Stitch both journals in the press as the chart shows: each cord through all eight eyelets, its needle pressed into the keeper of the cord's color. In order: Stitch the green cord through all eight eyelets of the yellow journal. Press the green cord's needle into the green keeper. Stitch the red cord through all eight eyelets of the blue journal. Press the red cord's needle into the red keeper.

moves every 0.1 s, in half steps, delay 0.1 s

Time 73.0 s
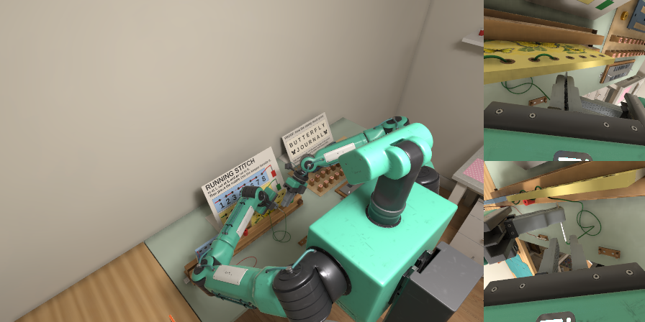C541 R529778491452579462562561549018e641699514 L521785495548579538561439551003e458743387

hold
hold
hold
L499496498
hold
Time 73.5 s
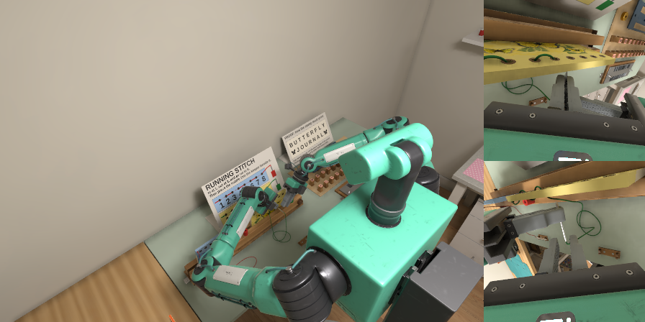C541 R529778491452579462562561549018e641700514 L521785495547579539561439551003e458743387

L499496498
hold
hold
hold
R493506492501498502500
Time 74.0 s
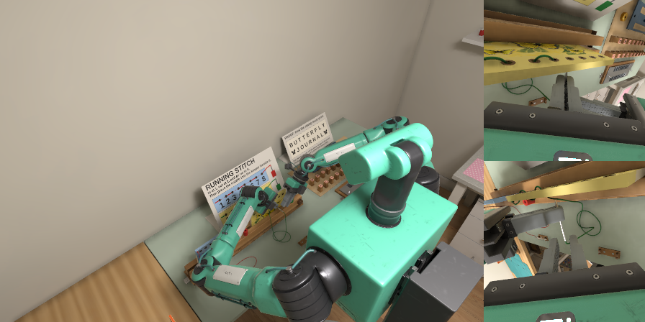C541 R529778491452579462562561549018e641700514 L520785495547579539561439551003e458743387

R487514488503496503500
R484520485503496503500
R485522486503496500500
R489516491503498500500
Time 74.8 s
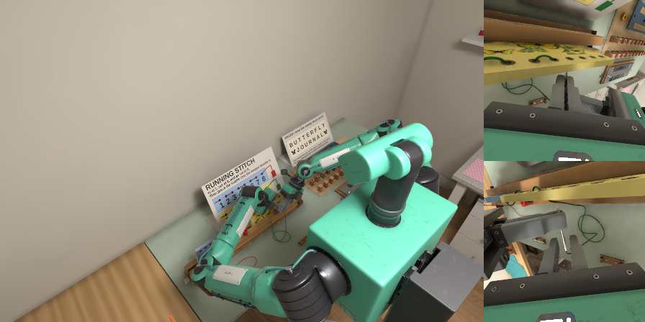C541 R525784488452579462559561553018e636703514 L520785495547579539561439551003e458743387

hold
hold
hold
L500498497500500500515
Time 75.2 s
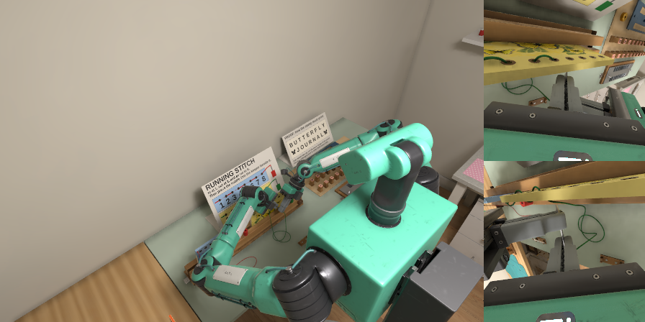C541 R525784488452579462559561552002e636703514 L520785495547579539561439551003e458743387

hold
hold
hold
hold
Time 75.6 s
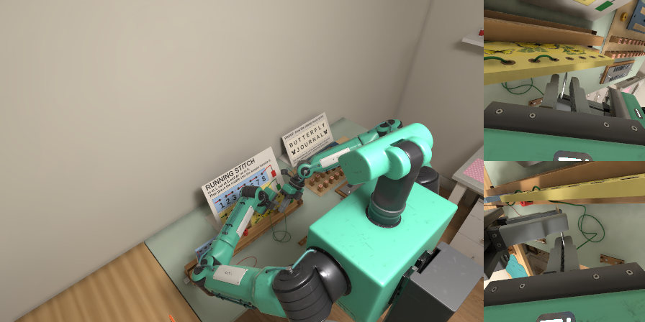C541 R525784488452579462559561553002e636703514 L520785495547579539561439551018e458743387

hold
L493486492
R499498498499502498500 L484472485
R497498503 L468454478500502500500
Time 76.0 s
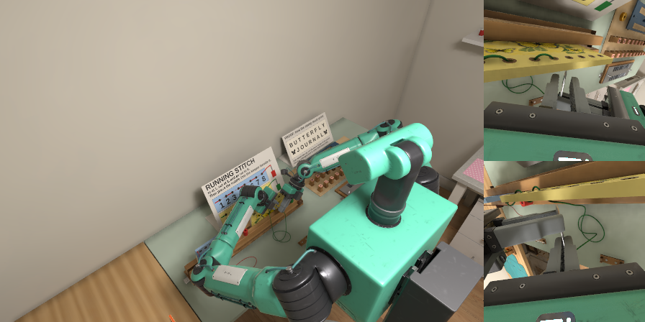C541 R525784488452579462559561552003e636703514 L519783494547579539561439551018e458742387

R494498505497504497500 L456444480
R486498515 L449460512
R478498524 L451488545
R475500529e471502504 L476518552
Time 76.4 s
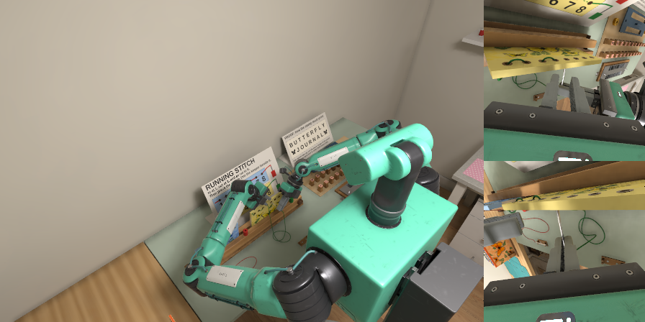C541 R522784491452579461561561550003e635704514 L510774495548579538561439550018e452738385

R477500528 L505538543
R480498520 L520544530
R485496513 L523536517
R489496509 L515522508
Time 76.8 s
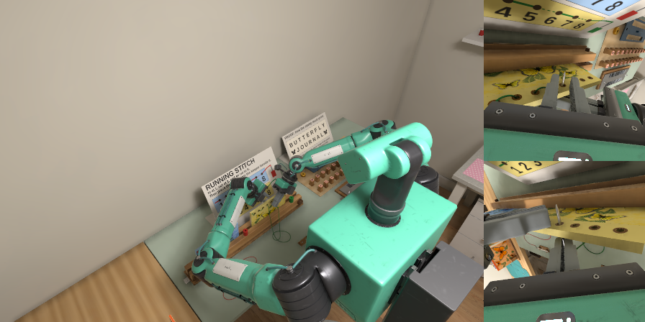C541 R518784497452579461561561550003e630704515 L511783504548579538561439550018e459739393

R494498502 L507512502
R497498500 L502504499
R499498498
L500498497502500499482
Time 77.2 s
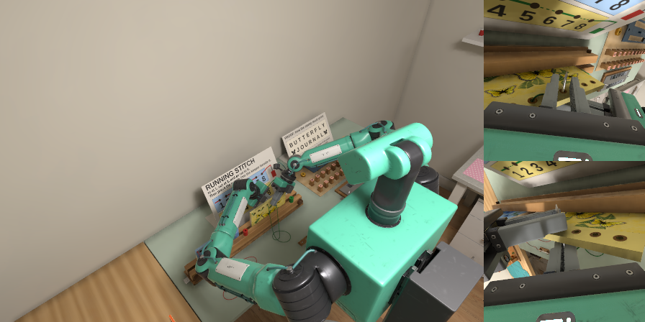C541 R516784498452579461561561550003e629705515 L512785505548579538561439550018e461740394

hold
L500498497
hold
hold
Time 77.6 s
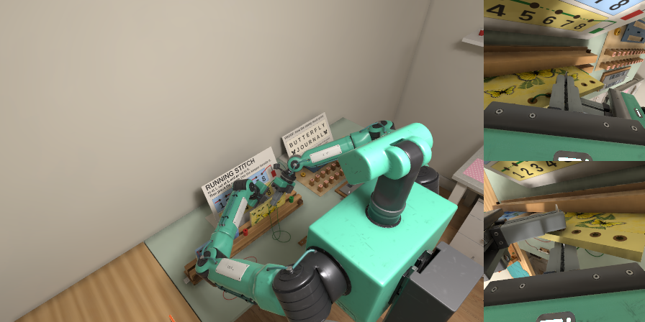C541 R516784498452579462561561550003e629705515 L512785505548579538561438550002e461740394

hold
hold
hold
hold
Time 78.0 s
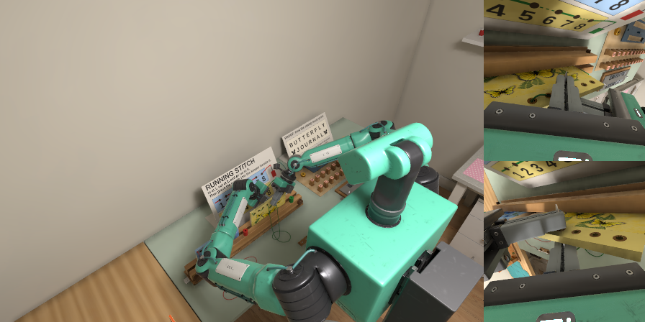C541 R517784498452579462561561550003e629705515 L512785505548579538561438550002e461740394

hold
hold
hold
R500498497500500500515
hold
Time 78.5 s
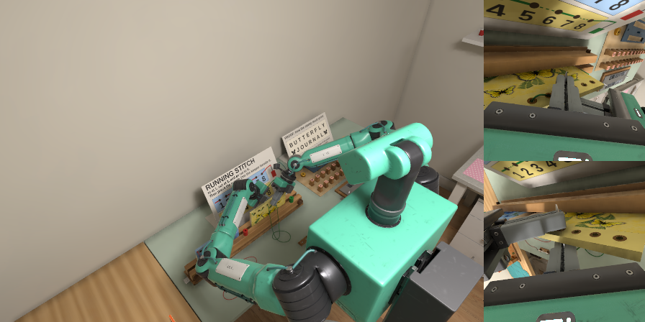C541 R517784498452579462561561550003e629705515 L512785505548579538561438550002e461740394

hold
R503492500 L493498504
R508482503 L485498516e503486519
R518470511 L472494532501500502500
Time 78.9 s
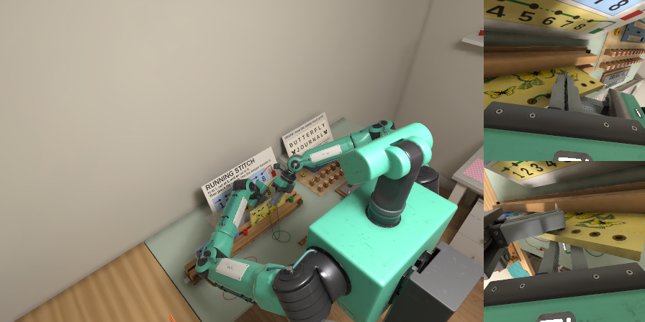C541 R517784499452579462561562550018e629704515 L512785506548579538561438550002e461740394

R524458519 L460490545
R523458520 L454466545510502505500
R514464519 L458432534521504509500
R504472517 L456408519526504512500
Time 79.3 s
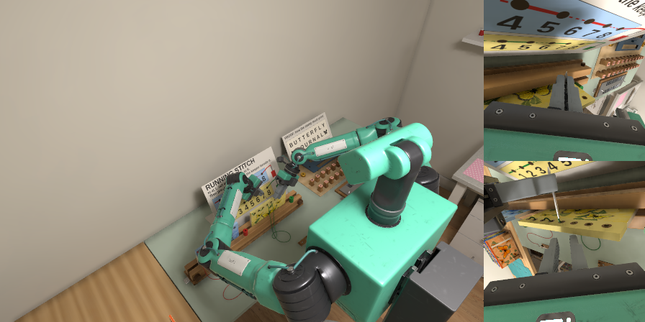C541 R521776503452579462561562550018e635701515 L504782515547578540563438547002e463735401

R500480518 L458400507529504512500
R497488521 L459398496529506512500e457472474
R493494522 L462402483528506511500e453474467
R490498522 L461400476526506509500
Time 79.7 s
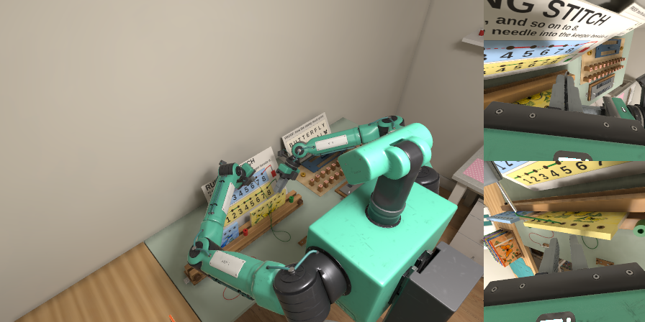C541 R522772508452579462561562550018e636699515 L495762518542573554570436532002e454729396

R489500520 L464402470525506510500
R489500520 L463400469525506510500
R489502520e476502502 L463400469525504510500
R487502522 L464402470525504510500
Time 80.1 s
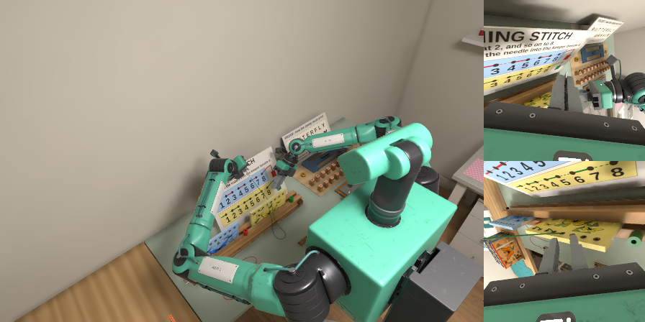C541 R519772513452579461561562550018e633700515 L486740513539564566576437516002e444725387

R486500523 L465400472525506510500
R487502522 L469400474528506511500
R487502525 L475396474528506511500e475472474
R486500523 L482394476526506512500
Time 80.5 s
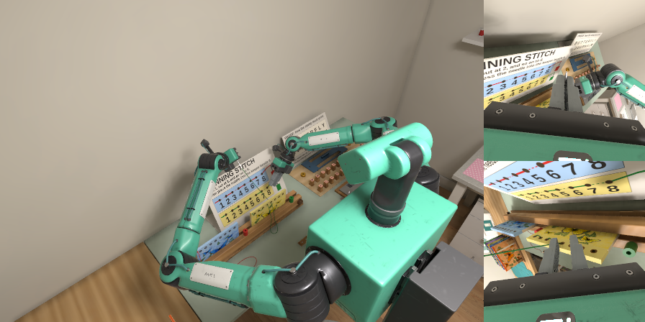C541 R517773519452579461561562550018e629701516 L479719507537553576581441501002e438720379

R487500522 L487390479526506512500
R490502516 L494392484528506511500
R494502511 L501390486528506511500
R495500504 L509390489528506511500
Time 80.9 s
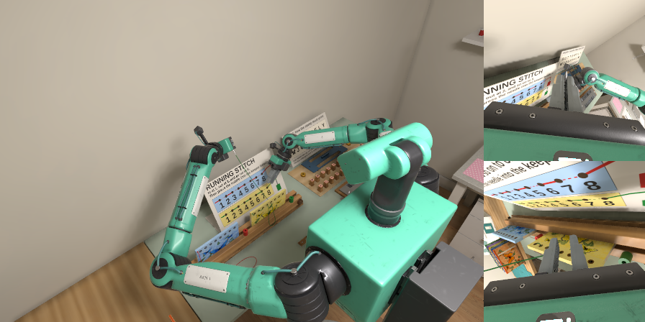C541 R514774524452579461561562550018e625702516 L475695503537540584585450486002e434713376

L516388491528506511500
R499500498 L524390495528504511500e498466523
L530396498526504512500
R500500497 L537394500526506512500
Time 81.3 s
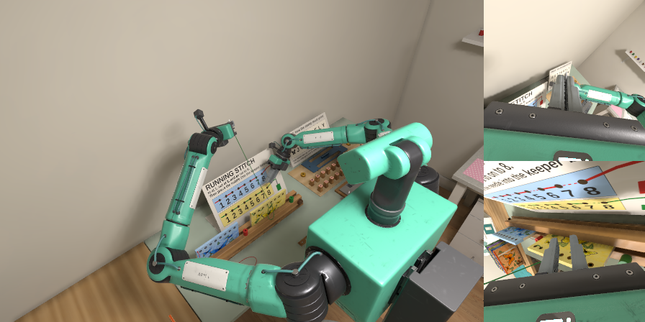C541 R513774525452579461561562550018e624702516 L478672502538525589588461474002e432707378

R499500496 L542394503525506510500
L544398505525504510500
R500500497 L544400505525504510500
R500500497 L542400503523504509500
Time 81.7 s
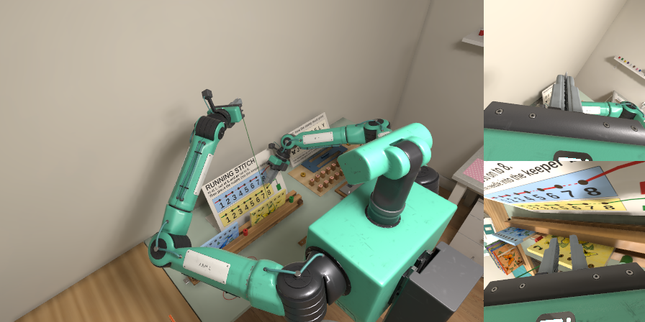C541 R513775524452579461561562550018e623703516 L487649503540511591590475464002e434699387

R499500496 L541402502523504509500
L534420500521504509500
R499498496 L523446499514504507500
L513470497507502502500
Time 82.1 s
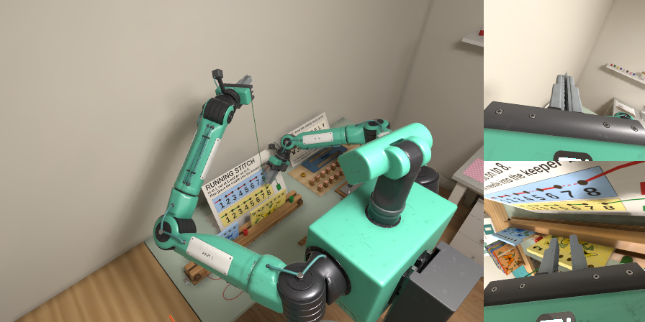C541 R513775524452579461561562550018e623703516 L496629505542499591590488458002e438691395

L503486495
L500496494e499498498
Le499496498
hold
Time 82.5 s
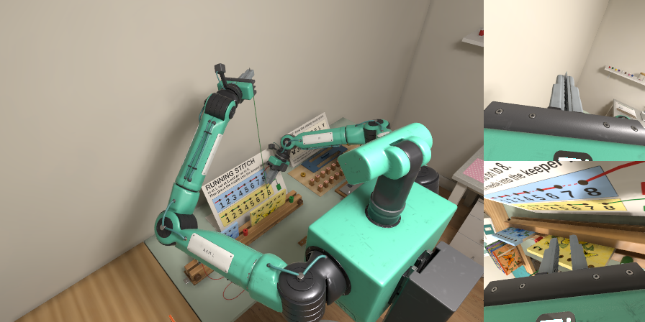C541 R512775524452579461561562550018e623703516 L497625505543497590590490457002e439689396

hold
hold
hold
L500500494
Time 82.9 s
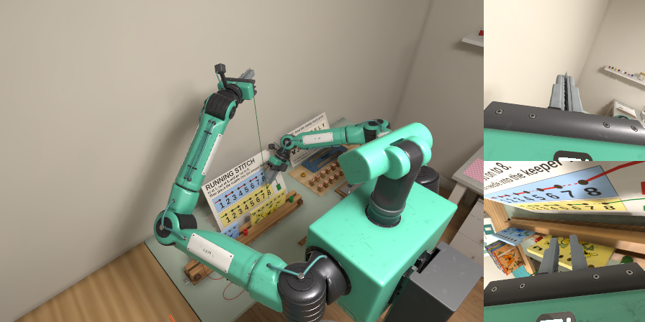C541 R512775524452579461561562550018e623703516 L497625505543497590590490457002e438689396

R500498497
hold
hold
hold
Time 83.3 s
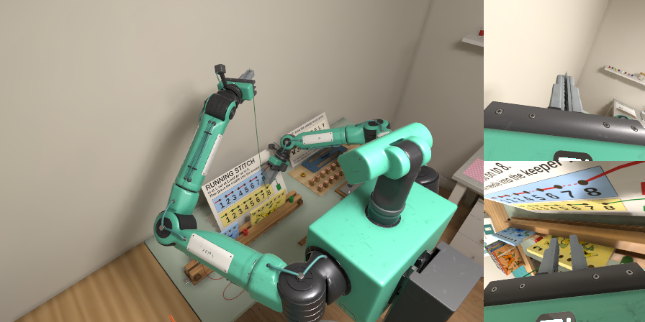C541 R512775524452579461561562550018e623703516 L497625505543497590590490457002e438689396

hold
hold
hold
hold
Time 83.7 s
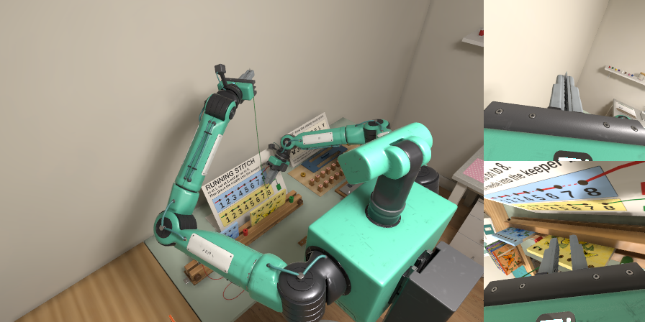C541 R512775524452579461561562550018e623703516 L497625505543497590590490457002e438689396

hold
L502516499502504506500
L504536499505508515500
L505560503505512522500
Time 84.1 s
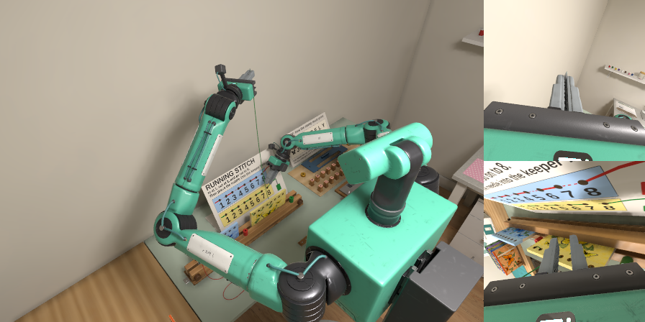C541 R513775524452579461561562550018e623703516 L497627505544497590589492456002e438690396

L507580505507516526500
L508590506508520530500
L510590505506520532500
L512590505507520533500
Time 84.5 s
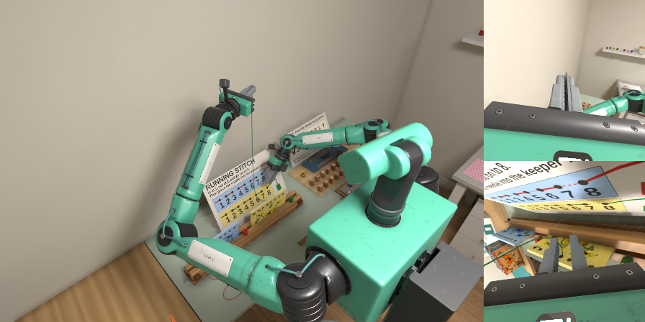C541 R512775524452579461561562550018e623703516 L499643506555502584583511446002e438698393

L512590505509520532500
L508590506508520530500
L507590505506518532500
L508590503507518533500e513528502
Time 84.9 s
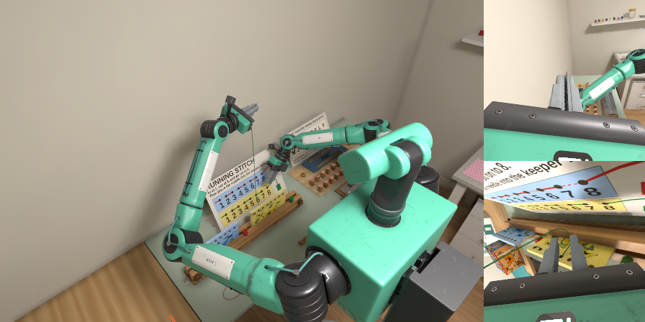C541 R512775524452579461561562550018e623703516 L501664508565512575569533435002e441709394

L508592503507520533500e512524505
L505590503508518530500e514524507
L507592502506518532500
L506588500507518533500
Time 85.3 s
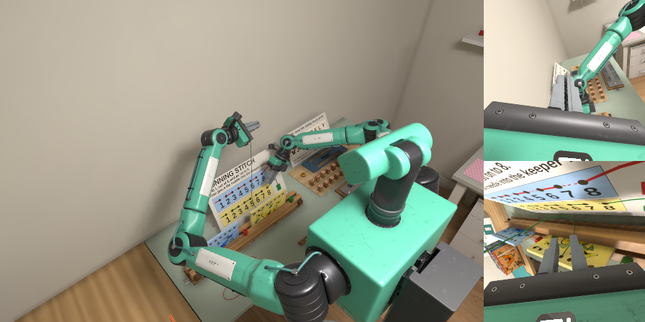C541 R512775524452579461561562550018e623703516 L503685510571524566548551429002e444715394

L506590500507520533500
L506592498508520530500
L505592496508518530500
L503592495506518532500e508508503
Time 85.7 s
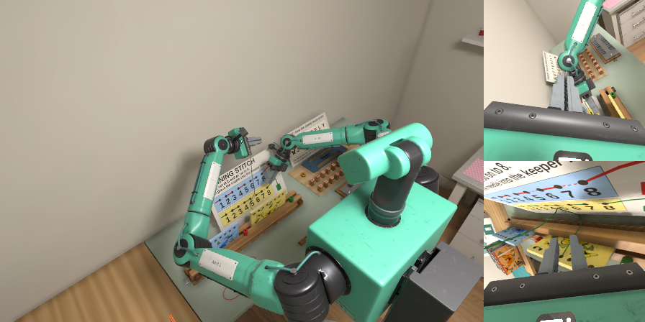C541 R512775524452579461561562550018e623703516 L504705511573538557523564427002e447720395

L503592495507518533500e507504505
L502590493507518533500
L502592493506518532500
L502592490506520532500
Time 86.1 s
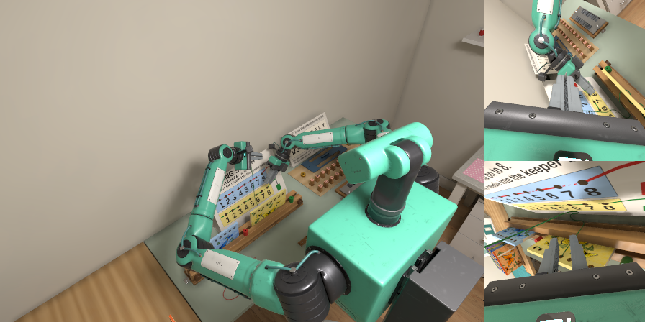C541 R512775524452579461561562550018e623703516 L505726510569552549496571430003e448722395

L502592490507520533500
L501592489509518532500
L501590489508518530500e507510502
L500590487506518532500e507506505
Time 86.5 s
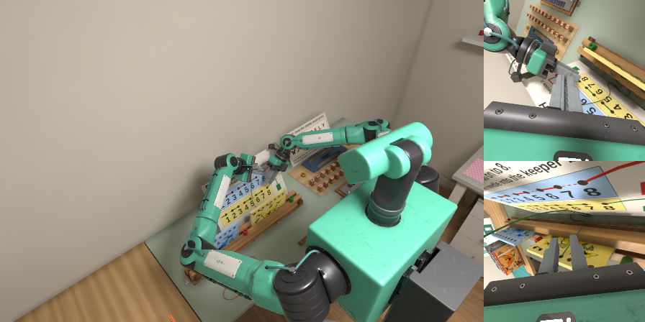C541 R513775524452579461561562550018e623703516 L505747509562566543469571437003e451726395

L499590490506518532500e511508506
R499500496 L509590495508516528500
R498504494 L518592503507514523500
R493508492 L532584512503508516500
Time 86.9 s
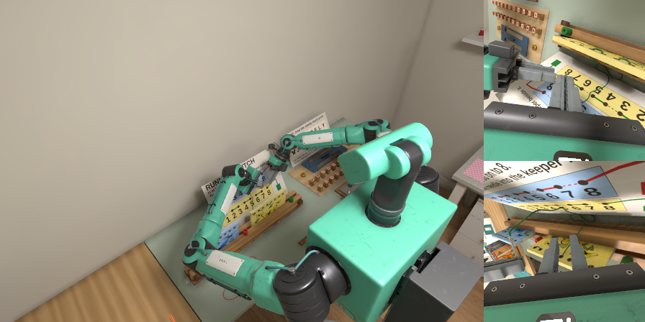C541 R512775524452579461561562550018e623703516 L506767507552576539445564446003e453728396

R492512491 L538572517501502507500
R494510490 L534552515
R495506491 L523534509501500502500
L511514504
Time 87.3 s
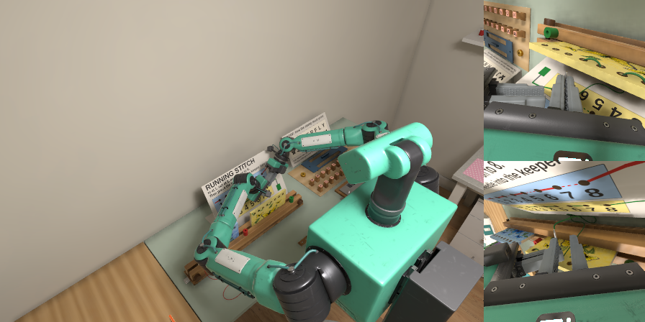C541 R511778523452579461561562550018e621705515 L513784511548579538439561449003e461734400

hold
hold
hold
hold
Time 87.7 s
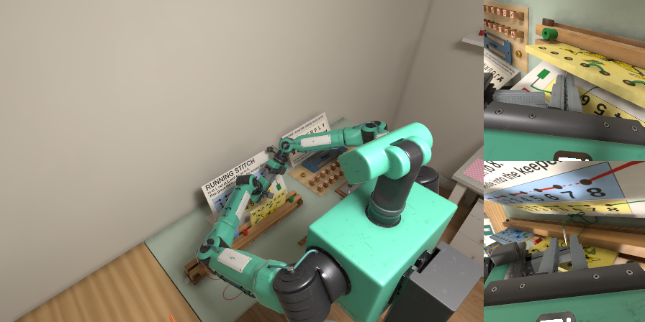C541 R511778523452579461561562550018e621705515 L515786512547579538438561450003e463734401

hold
L500496497
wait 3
R493506492
R490516488
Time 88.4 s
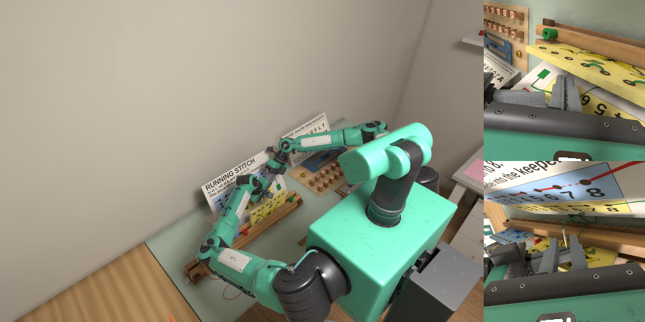C541 R511779523452579462561562550018e621705515 L515785512547579538438561450003e463734401

R484522485500500497500
R484522485
R490516488
R496508493
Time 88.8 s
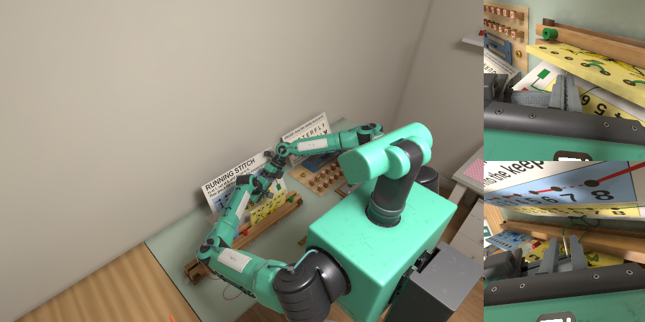C541 R507784520453579461562561550018e617707515 L515786512547579538439561450003e463734401

R498500494
hold
hold
R500498497500500500482
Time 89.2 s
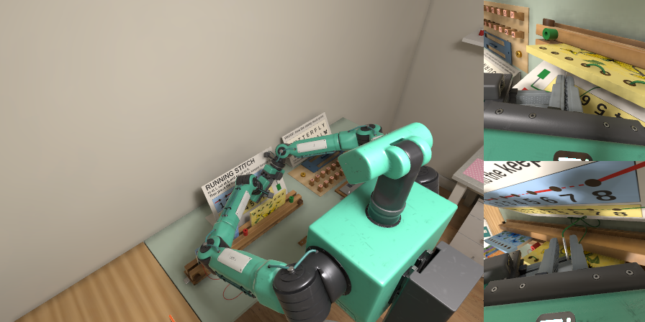C541 R507784520453579461562561550018e617708515 L515785512547579538438561450003e463734401

hold
hold
hold
L500496497500500500515
hold
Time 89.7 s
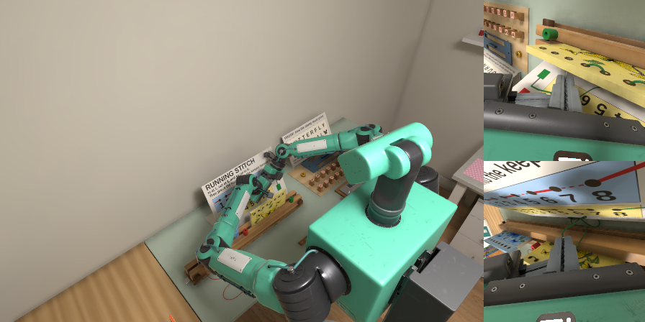C541 R507784520453579461562561550002e617708515 L515785512548579538438561450003e463734401

hold
hold
hold
hold
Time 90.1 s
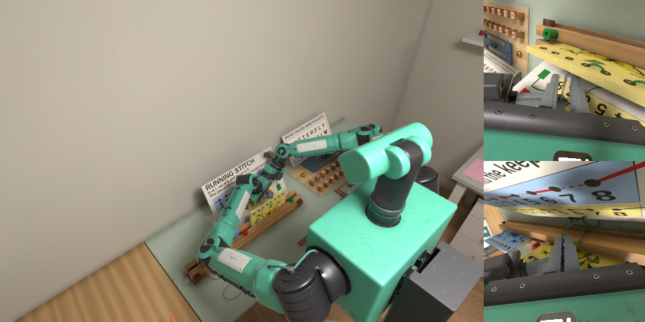C541 R507784520453579461562561550002e617708515 L515785512548579538438561450018e463734401

R502498496 L492486491
R503498495 L484472485
R505496490e498496501 L475452471502498499500
R507496486e501494502 L476442457
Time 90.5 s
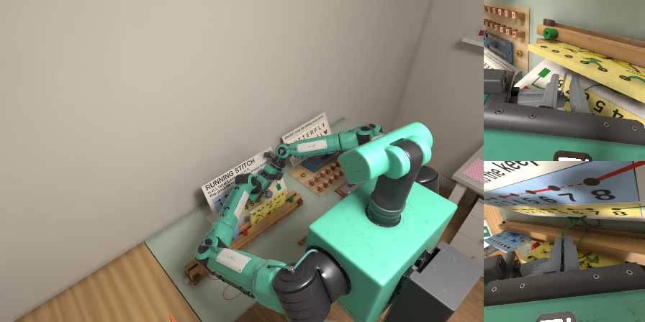C541 R507785520453579461562561550003e617708515 L513783510547579538438561450018e461733400

R514496480 L503458442
R522498473 L539486438e478504469
R528498468 L552518463
R525496468 L546538495
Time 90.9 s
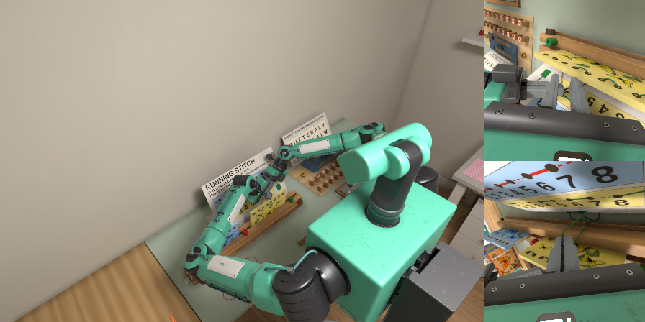C541 R510784516453579462562561550003e621706515 L514775499548579539439561450018e453732392

R522498473 L537544513
R516498478 L526540515
R510498484 L515526508
R505498490 L505510503
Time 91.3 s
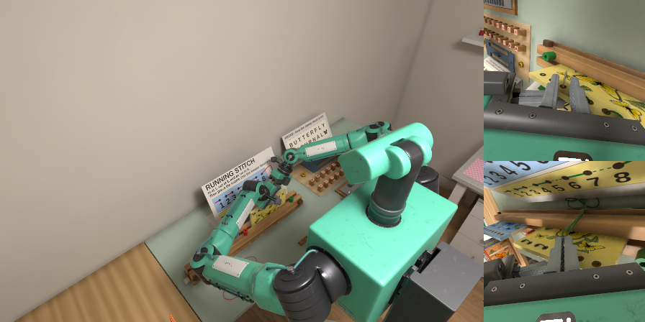C541 R515784510453579461562561550003e626706515 L522784501548579538439561450018e458737394

L502502499
hold
R500498497 L500498497500500500482
hold
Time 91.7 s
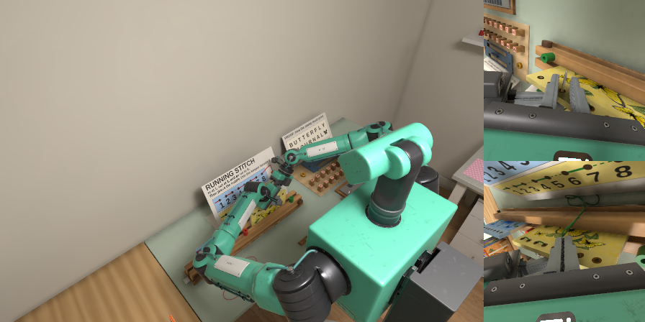C541 R515784509453579461562561550003e627705515 L523785501548579539439561450018e459737395

hold
hold
hold
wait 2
R500498497501500502515
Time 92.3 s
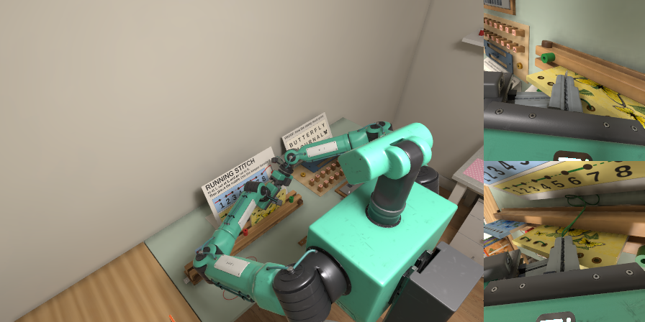C541 R515784509453579461562561550003e626706515 L523785501548579539439561450003e459737395

hold
hold
hold
R503492500 L506498489
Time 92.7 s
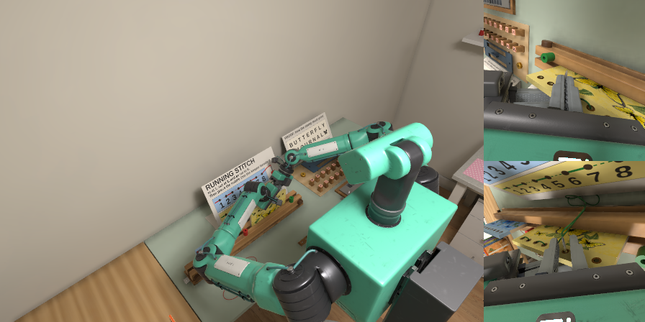C541 R516784509452579461561561550018e627706515 L523785501548579539439561450003e459737395

R510480505 L517498477
R518468511 L530494461
R524458516 L541484449499498496500
R526456515 L540462445500494487500
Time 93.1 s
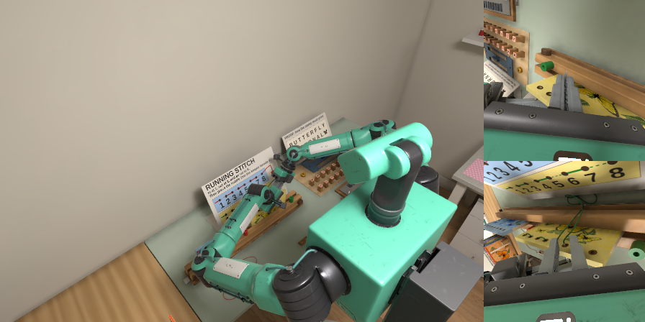C541 R518780512452579461561561550018e629704515 L528785496548579539440562449003e458738392

R525464508e520480501 L529432451498488476500
R523474499e517482501 L514410461494482468500
R522480495 L497400469494482466500
R523488490 L479400476494482466500
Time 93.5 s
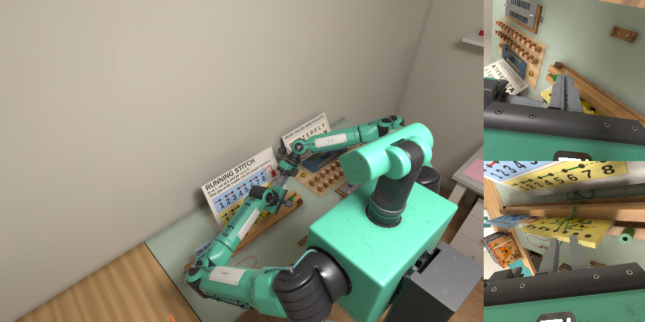C541 R524773513452579462561561550018e635699515 L533769486557570542458569441003e454740385

R524494485 L462400483495482467500
R524498482 L451398486495482467500
R524500479 L446398489495484467500
R523500478 L444400490495484467500
